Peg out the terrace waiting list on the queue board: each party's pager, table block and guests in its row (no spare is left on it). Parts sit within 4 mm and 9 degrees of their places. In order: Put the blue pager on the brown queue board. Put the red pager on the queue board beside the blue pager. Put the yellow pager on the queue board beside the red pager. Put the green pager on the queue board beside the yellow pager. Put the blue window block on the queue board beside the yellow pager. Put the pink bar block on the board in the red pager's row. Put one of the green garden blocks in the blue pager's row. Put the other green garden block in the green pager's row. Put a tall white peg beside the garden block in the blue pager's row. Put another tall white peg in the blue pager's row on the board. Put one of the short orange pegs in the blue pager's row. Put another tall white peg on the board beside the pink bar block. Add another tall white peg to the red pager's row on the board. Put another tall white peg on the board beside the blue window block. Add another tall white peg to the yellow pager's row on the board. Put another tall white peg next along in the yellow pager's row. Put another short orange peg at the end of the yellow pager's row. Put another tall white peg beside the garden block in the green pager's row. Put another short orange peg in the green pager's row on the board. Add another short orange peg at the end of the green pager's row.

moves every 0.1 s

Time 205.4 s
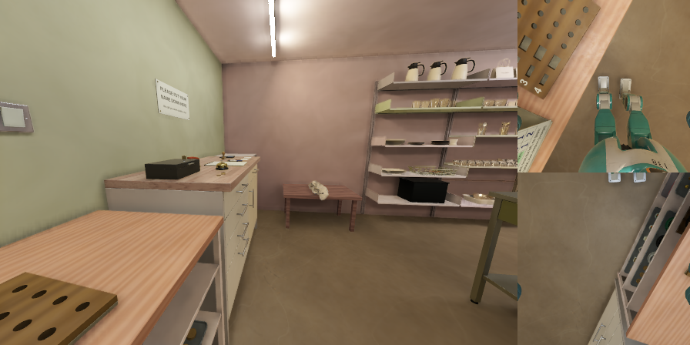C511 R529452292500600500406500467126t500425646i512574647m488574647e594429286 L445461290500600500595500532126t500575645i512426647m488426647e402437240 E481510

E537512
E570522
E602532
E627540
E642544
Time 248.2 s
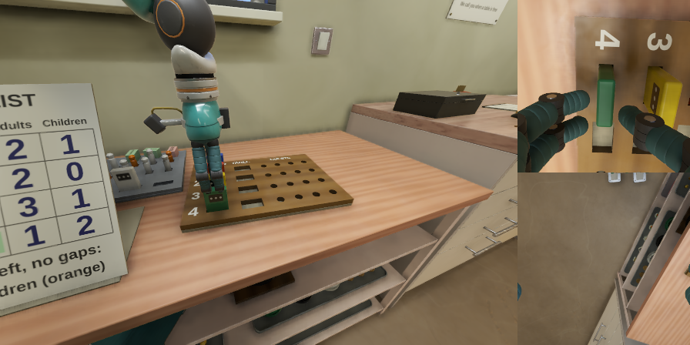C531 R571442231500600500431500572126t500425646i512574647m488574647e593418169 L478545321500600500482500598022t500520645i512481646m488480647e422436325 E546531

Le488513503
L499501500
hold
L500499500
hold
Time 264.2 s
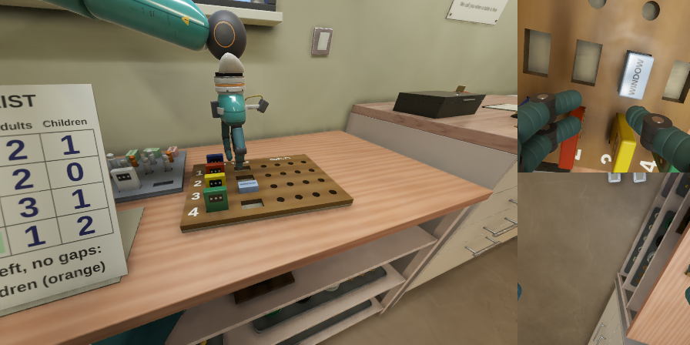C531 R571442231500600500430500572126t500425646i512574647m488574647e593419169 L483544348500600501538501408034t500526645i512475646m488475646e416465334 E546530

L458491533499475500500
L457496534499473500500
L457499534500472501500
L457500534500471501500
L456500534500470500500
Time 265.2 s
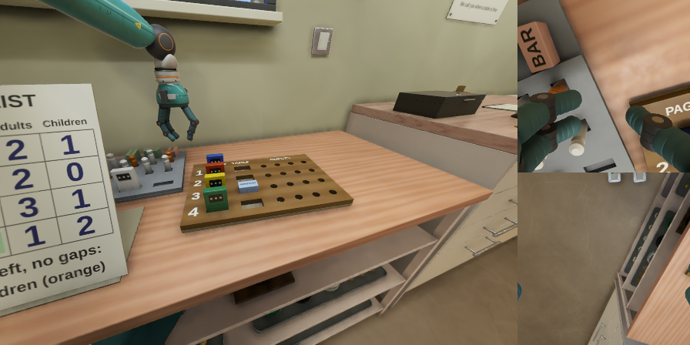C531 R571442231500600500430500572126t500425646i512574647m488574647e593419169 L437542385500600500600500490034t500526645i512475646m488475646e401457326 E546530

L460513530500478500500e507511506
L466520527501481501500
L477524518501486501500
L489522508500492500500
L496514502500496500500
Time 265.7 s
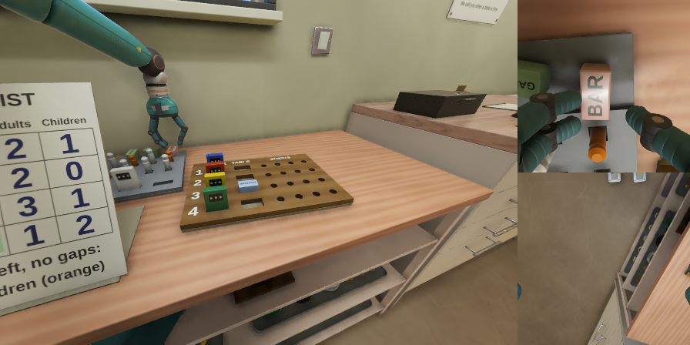C531 R571441231500600500430500572126t500425646i512574647m488574647e593418169 L424552395500600499599500517034t500526645i512475646m488475646e405465329 E546530

hold
hold
hold
L498501500
L496502500500499500500
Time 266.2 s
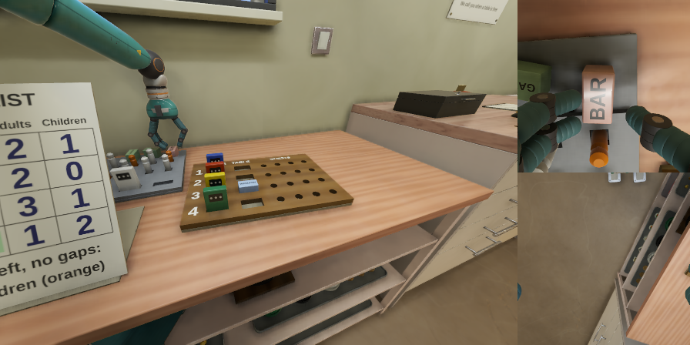C531 R571441231500600500430500572126t500425646i512574647m488574647e593418169 L423553395500600499598500518034t500526645i512475646m488475646e405465329 E546530

L496506499
L498510499
L499512499
L499511500
L499506500
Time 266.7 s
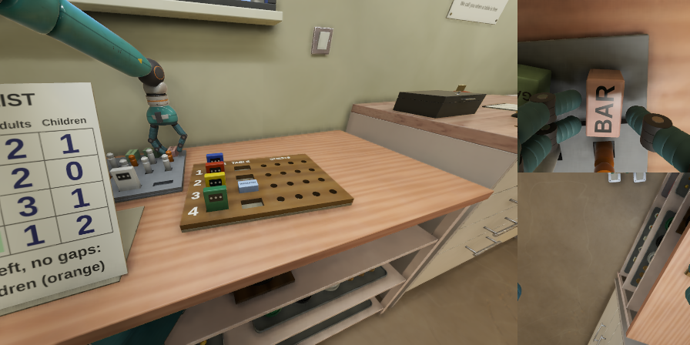C531 R571441231500600500430500572126t500425646i512574647m488574647e593418169 L422558395500600499598500519034t500526645i512475646m488475646e406468329 E546530

L500502500
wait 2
Lt500496500i500504500m500504500
hold
Lt500496500i500504500m500504500
Lt500496500i500504500m500504500
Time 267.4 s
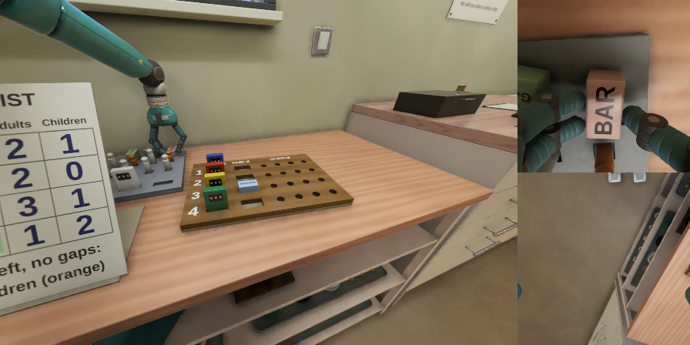C531 R571441231500600500430500572126t500425646i512574647m488574647e593418169 L422558394500600499598500519027t500522645i512478646m488478646e406468330 E546530

Lt500499500i500501500m500501500
Lt500495499i500504499m500504499
Lt500491497i500507498m500507498
Lt500489496i500508497m500508497
L500495500t500489496i500509497m500509497
L501486500
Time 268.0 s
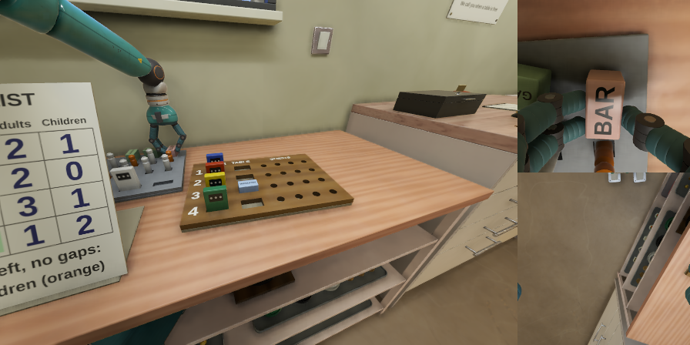C531 R571441231500600500430500572126t500425646i512574647m488574647e593418169 L422557394500600499598500519022t500520645i512480646m488480646e406468329 E546530

L504474498501504500500
L510463495500511500500
L519461489500517500500
L530468482500521500500
L539479476500523500500
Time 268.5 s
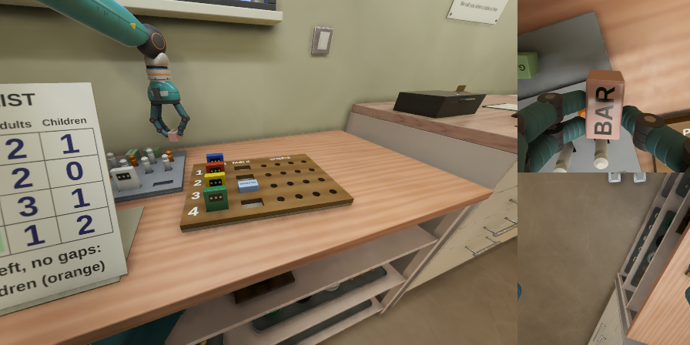C531 R571441231500600500430500572126t500425646i512574647m488574647e593418169 L433539388500600500600500491022t500520645i512480646m488480646e402457326 E546530

L543490474499526500500
L545497473499528500500
L545499472500529500500
L545499472500529500500
L546500473499530499500
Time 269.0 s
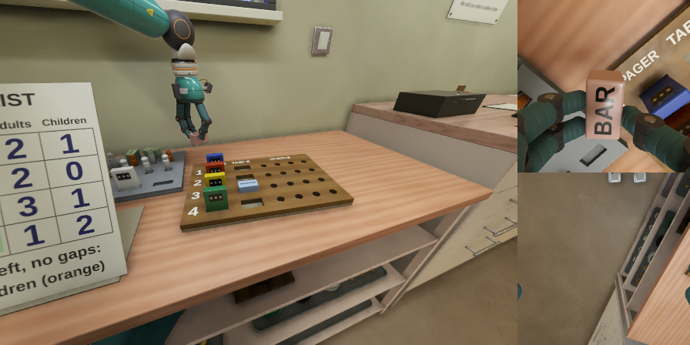C531 R571441231500600500430500572126t500425646i512574647m488574647e593418169 L457538373499600500581501441022t500520645i512480646m488480646e403456327 E546530

L546501473499530499500
L545500472500529500500e517507510
L544501472500528500500
L544505473500526499500
L539515476499523499500
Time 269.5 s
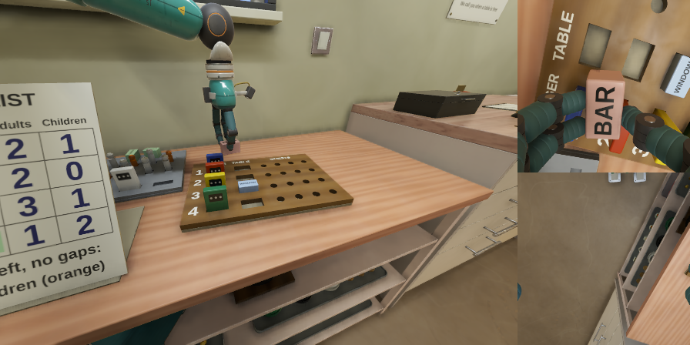C531 R571441231500600500430500572126t500425646i512574647m488574647e593418169 L481540359500600500540500408022t500520645i512480646m488480646e413461332 E546530

L531528481500520500500
L520533487500515500500
L509528493500510500500
L503517499500505499500
L500508500
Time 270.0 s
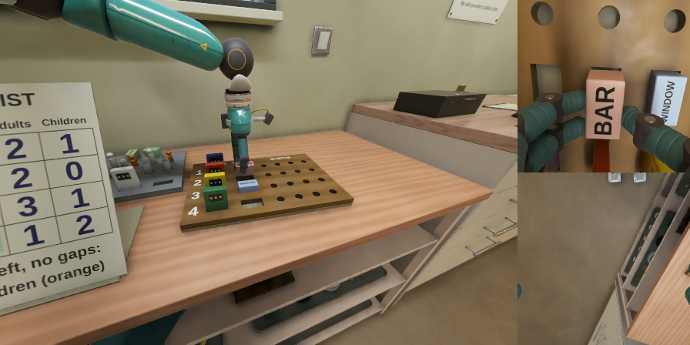C531 R571441231500600500430500572126t500425646i512574647m488574647e593418169 L488553354500600500520500402022t500520645i512480646m488480646e421470335 E546530

L499502500500500500500
hold
hold
L500501500
L500503500
L499505499
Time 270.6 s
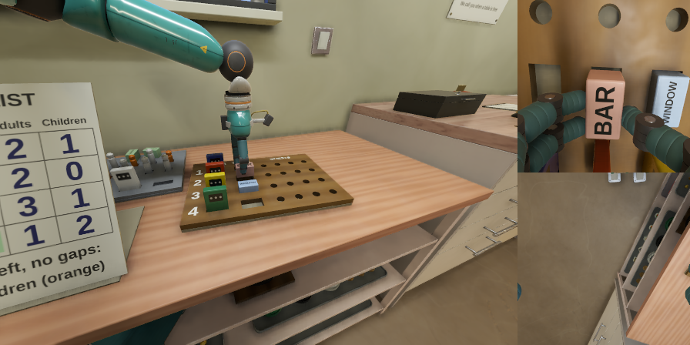C531 R571441231500600500430500572126t500425646i512574647m488574647e593418169 L488553354500600500520500402022t500520645i512480646m488480646e421471335 E546530

L499506499
L500505500
L500505501
L500505500
L500505500
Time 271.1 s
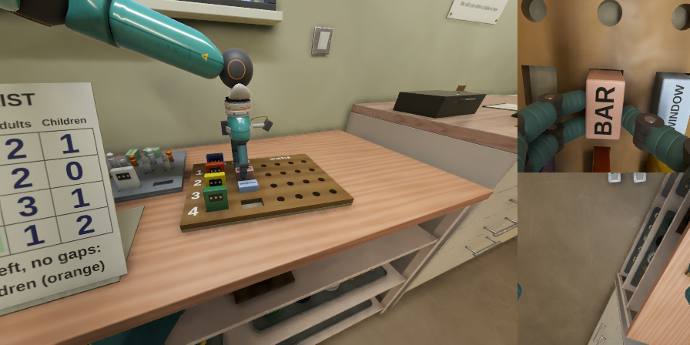C531 R571441231500600500430500572126t500425646i512574647m488574647e593418169 L488556354500600500520500402022t500520645i512480646m488480646e421472335 E546530

L500505500
L500505500
L500504500
hold
hold
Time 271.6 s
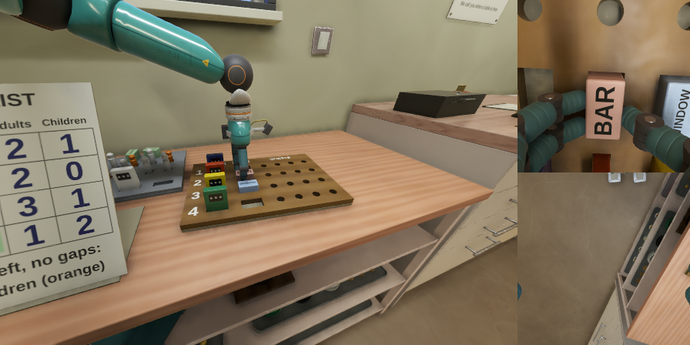C531 R571441231500600500430500572126t500425646i512574647m488574647e593418169 L488559354500600500520500402022t500520645i512480646m488480646e421474335 E546530

hold
Lt500494498i500505499m500505499
Lt500499500i500501500m500501500
Lt500501500i500499500m500499500
Lt500503500i500497500m500497500
Lt500503500i500496500m500496500
hold
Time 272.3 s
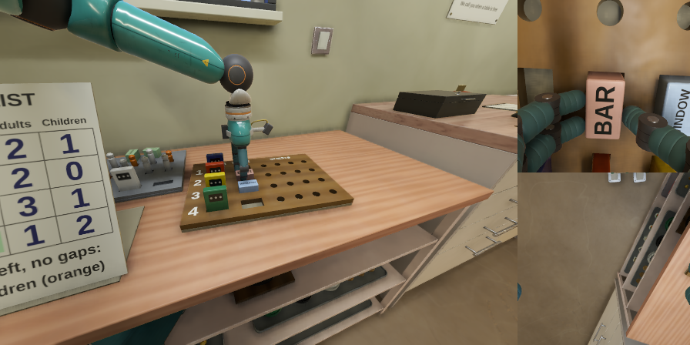C531 R571441231500600500430500572126t500425646i512574647m488574647e593418169 L488559354500600500520500402028t500523645i512478646m488478646e421474335 E546530

Lm500498500
hold
L500496500
L500487500
L497476502500495500500t500502500
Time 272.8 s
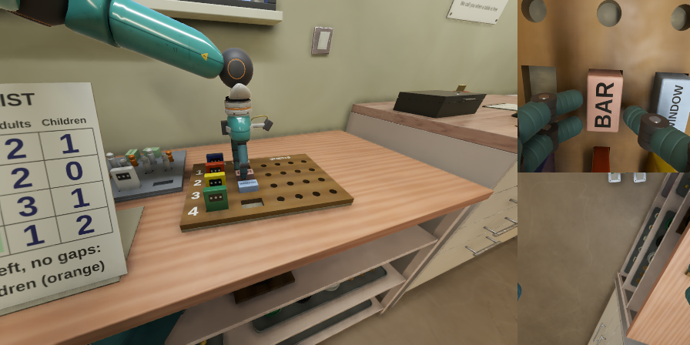C531 R571441231500600500430500572126t500425646i512574647m488574647e593418169 L488555354500600500521500402031t500524645i512476646m488476646e421472335 E546530

L490465505500485500500i500499500m500499500
L481465510500477500500
L469475516500471500500t500501500
L463487518499468500500
L463493518499467500500
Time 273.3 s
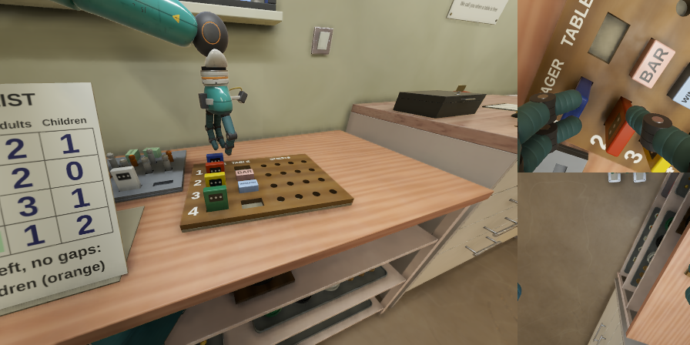C531 R571441231500600500430500572126t500425646i512574647m488574647e593418169 L474541361500600500565500424034t500526645i512475646m488475646e411462332 E546530

L465497517500468501500m500499500
L467499517500468501500
L468500516500468500500
L469500515500467500500
L470500514500467500500
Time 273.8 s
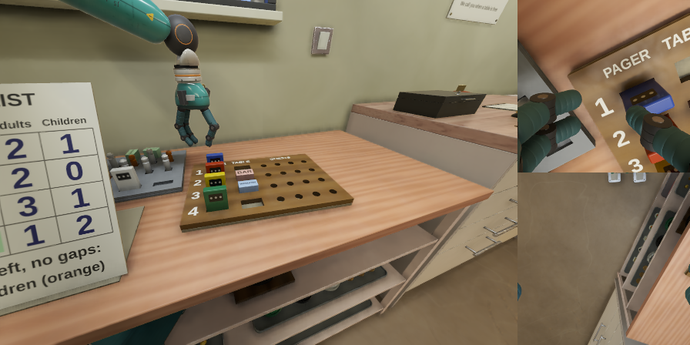C531 R571441231500600500430500572126t500425646i512574647m488574647e593418169 L458541369500600500595500470034t500526645i512475646m488474646e403456327 E546530

L471500515500468500500
L471500515500468500500
L471501514500467500500
L471501514500468500500
L470500514500468500500
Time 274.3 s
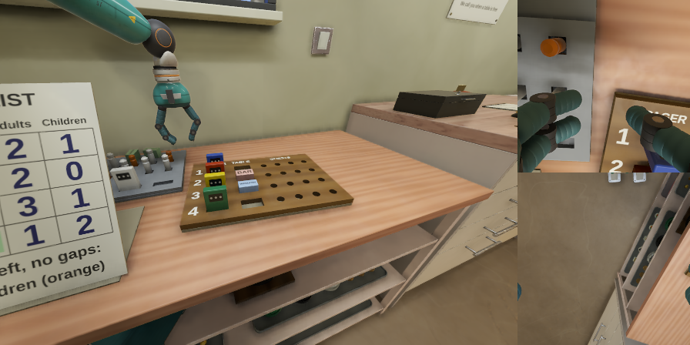C531 R571441231500600500430500572126t500425646i512574647m488574647e593418169 L440541377500600500593500536034t500526645i512475646m488474646e399453324 E546530

L470500515500468500500
L470500515500468501500
L469501515500467501500
L468502515500467500500
L466504516500468500500
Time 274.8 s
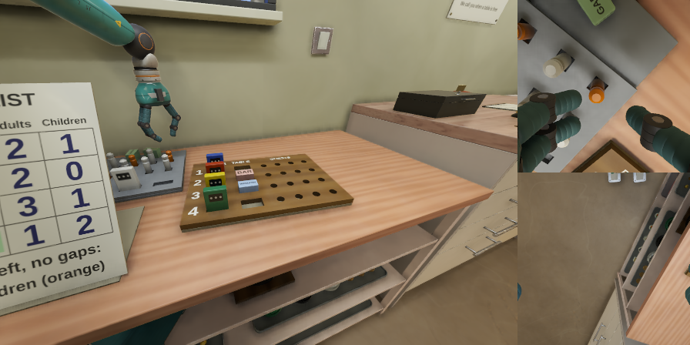C531 R571441231500600500430500572126t500425646i512574647m488574647e593418169 L423541386500600500554500584034t500526645i512475646m488474646e398453323 E546530

L465505517500468500500
L463510518500468500500
L462516518500469500500e508517508
L468520515500474501500e510519509
L481520510500482501500
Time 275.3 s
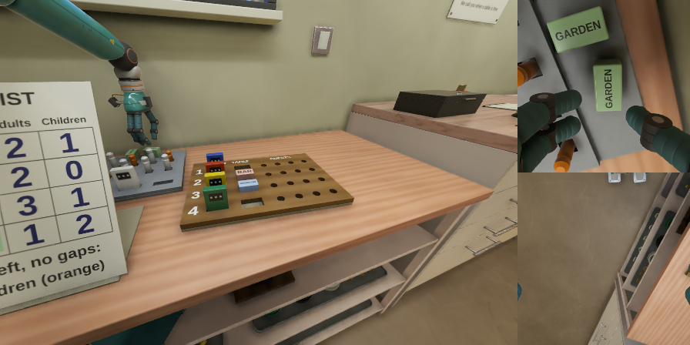C531 R571441231500600500430500572126t500425646i512574647m488574647e593418169 L405549395500600499503501600034t500526645i512475646m488474646e401461326 E546531

L491516505501490500500
hold
hold
L500499500
L500500500
L500503500
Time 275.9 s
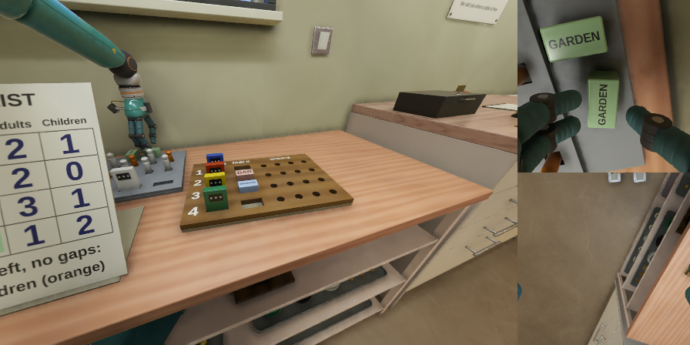C531 R571441231500600500430500572126t500425646i512574647m488574647e593418169 L404552395500600500497500600034t500526645i512475646m488474646e402465327 E546530

L500509500500499500500
L500513500
L500513500
L501510500
L500505500
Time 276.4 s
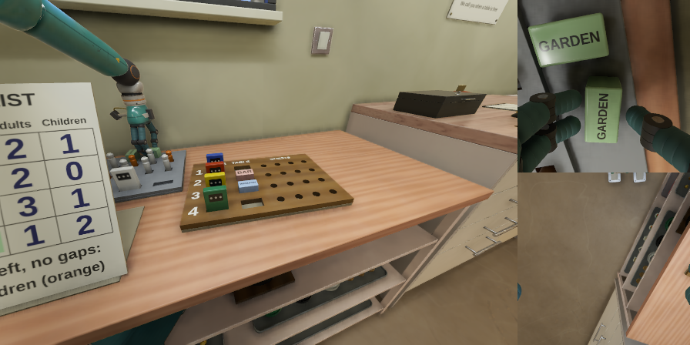C531 R571441231500600500430500572126t500425646i512574647m488574647e593418169 L404558396500600500496500600034t500526645i512475646m488474646e403468328 E546530

hold
hold
hold
Lt500496500i500505500m500504500
hold
Lt500496500m500504500
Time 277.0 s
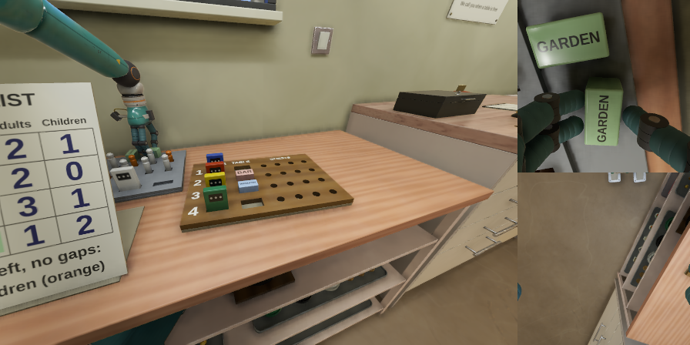C531 R571441231500600500430500572126t500425646i512574647m488574647e593418169 L404558396500600500496500600028t500523645i512479646m488477646e403469328 E546530

Lt500496500i500504500m500504500
Lm500504500
Lt500497499m500502499
Lt500493497i500505498m500504498
Lt500489496i500508497m500507498
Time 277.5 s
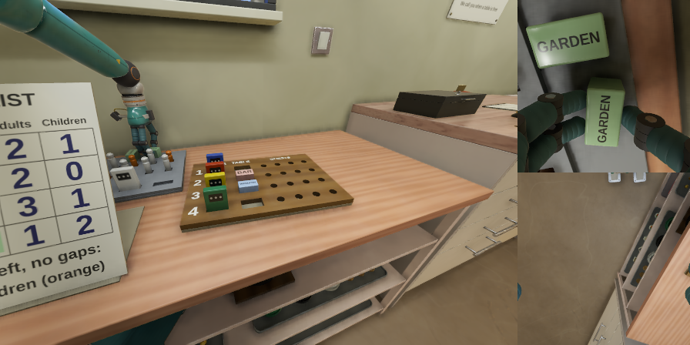C531 R571441231500600500430500572126t500425646i512574647m488574647e593418169 L404558396500600500496500600023t500520645i512480646m488480646e403468328 E546530

L501496500
L501487500500501500500t500490497i500509497m500508498
L505475499500507500500
L513464496500517500500
L522461493500526500500
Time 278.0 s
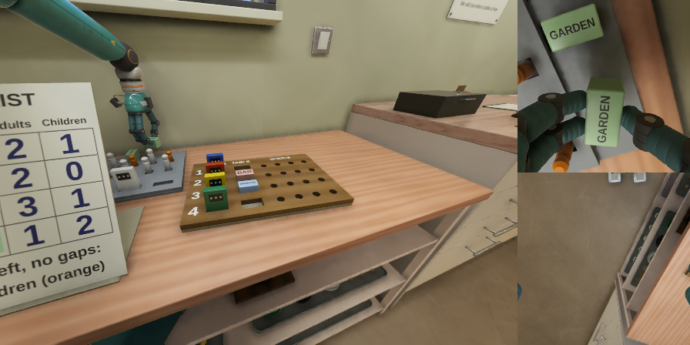C531 R571441231500600500430500572126t500425646i512574647m488574647e593418169 L408546394500600500514500599022t500520645i512481646m488480646e401461326 E546530

L529467491500530500500
L534476489499532500500
L535483489499533500500
L535487489500532500500
L534491489500532500500
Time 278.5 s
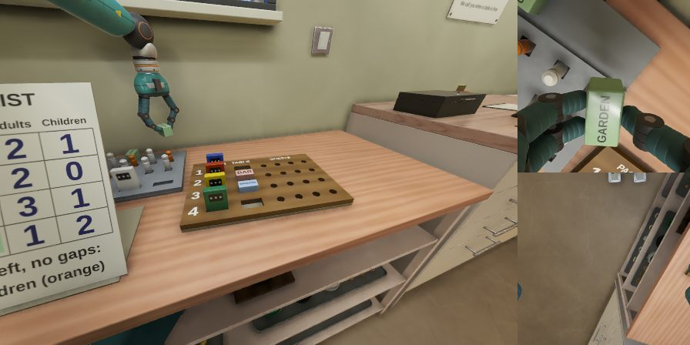C531 R571441231500600500430500572126t500425646i512574647m488574647e593418169 L426535388500600500568500574022t500520645i512481646m488480646e399453324 E546530

L533494489500532499500
L532495490499532499500
L531496490499532500500
L532498490500532500500
L531499490500532499500
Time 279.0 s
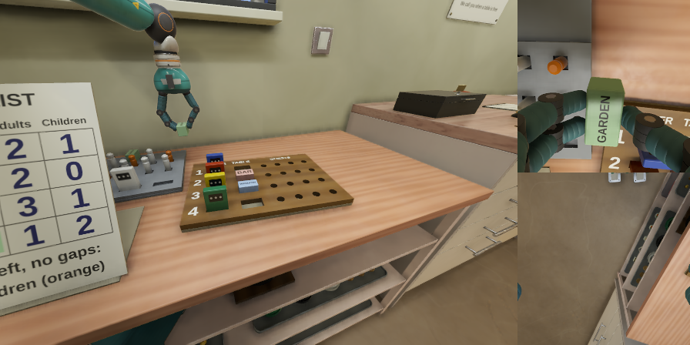C531 R571441231500600500430500572126t500425646i512574647m488574647e593418169 L443533382500600500598500521022t500520645i512481646m488480646e401453325 E546530

L531499490500532499500
L531500490500532500500
L531501489500532500500e511503507
L532502489500532500500
L532502489500532500500
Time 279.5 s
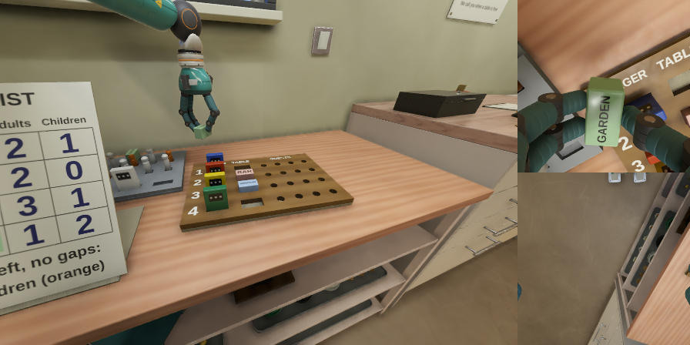C531 R571441231500600500430500572126t500425646i512574647m488574647e593418169 L460533377500600500592500461022t500520645i512481646m488480646e406456329 E546531

L533504489500532499500
L533506489500532499500
L535510489500532500500
L536514488501532500500
L534521488501532500500
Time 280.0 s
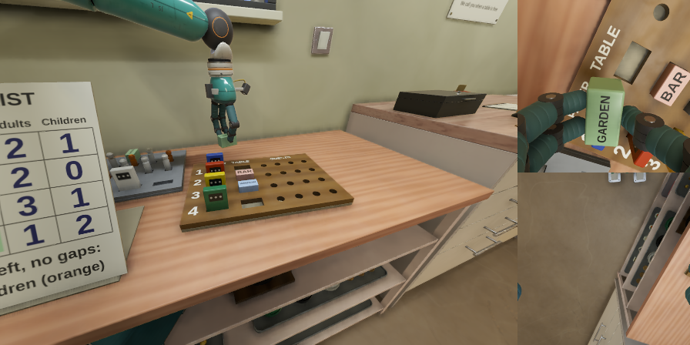C531 R571441231500600500430500572126t500425646i512574647m488574647e593418169 L477538371500600500558500419022t500520645i512481646m488480646e415463334 E546530

L530530490500531500500
L523533492500526500500
L512529495500517499500
L504519499500510499500
L500509500
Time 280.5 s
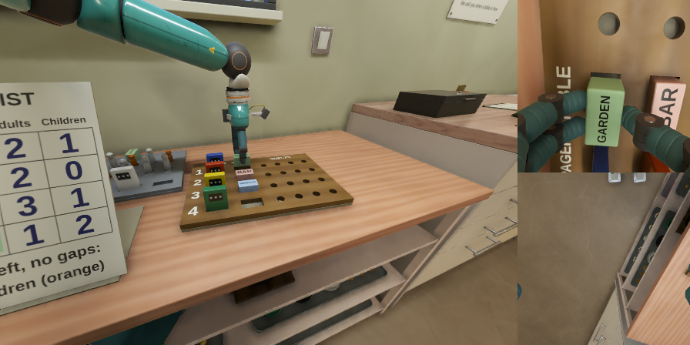C531 R571441231500600500430500572126t500425646i512574647m488574647e593418169 L487552368500600500520500402022t500520645i512481646m488480646e423472336 E546530

hold
hold
hold
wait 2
L500501500500498500500
L500503501500497500500
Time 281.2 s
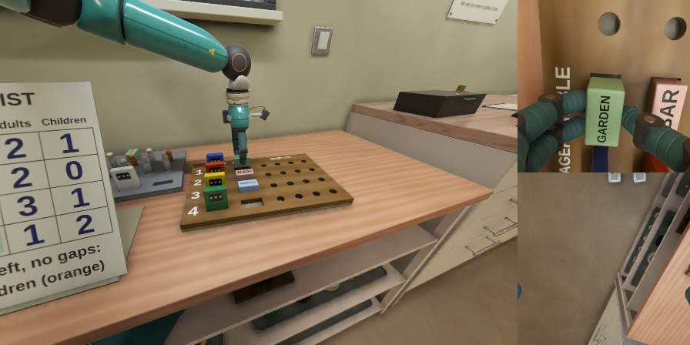C531 R571441231500600500430500572126t500425646i512574647m488574647e593418169 L487553368500600500522500402022t500520645i512481646m488480646e423472336 E546530

L500505501
L500505500
L500505500
L500505500
L500505500
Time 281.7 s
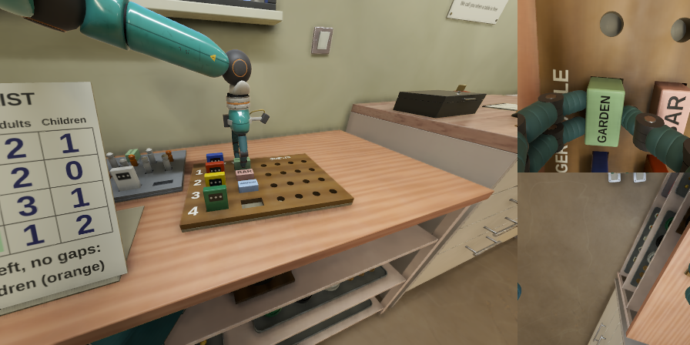C531 R571441231500600500430500572126t500425646i512574647m488574647e593418169 L487556368500600500523500403022t500520645i512481646m488480646e424474336 E546530

L499506500
L500505500
L500505500
hold
hold
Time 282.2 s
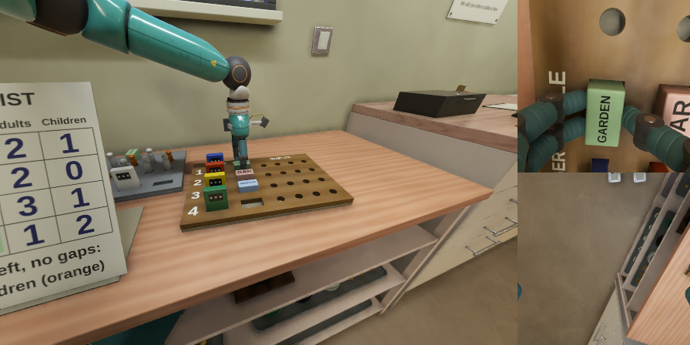C531 R571441231500600500430500572126t500425646i512574647m488574647e593418169 L487558368500600500523500403022t500520645i512481646m488480646e424475336 E546530

hold
Lt500494499i500505499m500504499
Lt500499500i500501500m500501500
Lt500501500i500499500m500499500
Lt500502500i500497500m500497500
Lt500503500i500496500m500496500
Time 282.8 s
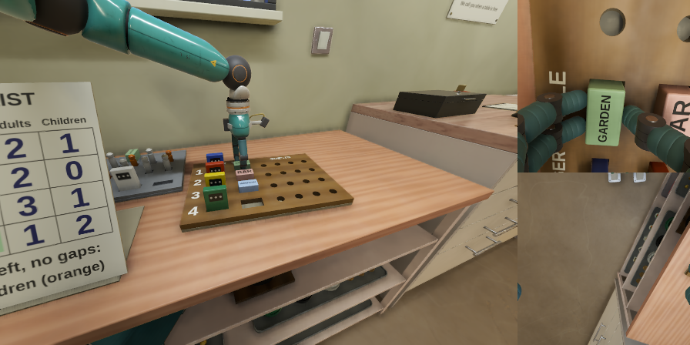C531 R571441231500600500430500572126t500425646i512574647m488574647e593418169 L487558368500600500523500403026t500522645i512479646m488479646e424475336 E546530

hold
Lt500502500i500497500
Lt500502500
Lt500502500m500499500
Li500499500
L500496500
